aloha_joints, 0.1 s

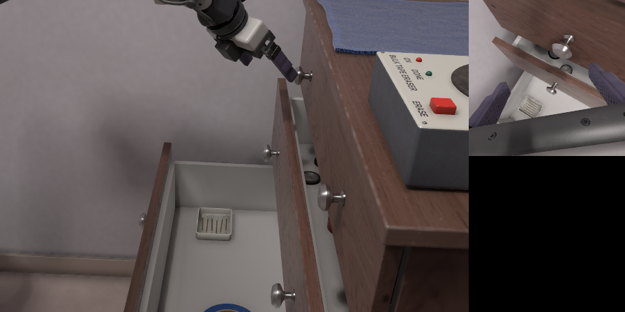R joints -39 84 90 101 -51 -63 119, 887 -143 735, 66 -18 -73, -18 -98 8, 110. Torso joints 452. Camera 64 -730 1125, 68 54 -50, 64 -77 5
[-0.682, 1.463, 1.567, 1.762, -0.882, -1.102, 2.082, 1.00, 0.452]

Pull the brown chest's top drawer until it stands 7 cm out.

[-0.667, 1.437, 1.531, 1.761, -0.867, -1.177, 1.920, 1.00, 0.452]
